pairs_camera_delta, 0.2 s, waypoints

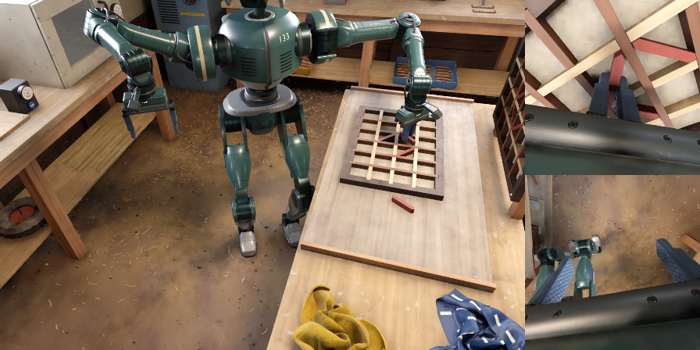R -313 -130 1138, 5 75 67, -98 17 -12, 110. L 522 -137 1419, 5 75 66, -89 33 -30, 11. Base. Camera 1715, -5 -74 -67

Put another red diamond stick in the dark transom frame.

L: position x=+0 y=+5 z=+5 grip=-11 | base forward=+0 left=+0 turn_left=+0.0
